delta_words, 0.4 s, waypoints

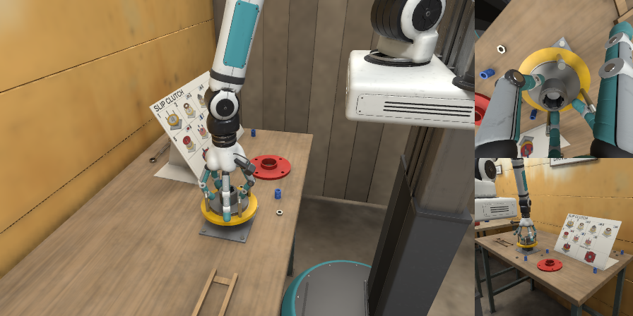R -46 489 648, 0 100 0, -95 0 30, 66, tips 0 -38 147, 111 -36 131, 23 36 146, -23 35 146, -112 -36 130. Base. Camera 591, -2 51 86, 100 4 0

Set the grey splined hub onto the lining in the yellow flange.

R up 8 near 1 cw 1 open 14t500492500i502500498m512502500r487504500l499500500 B500500500
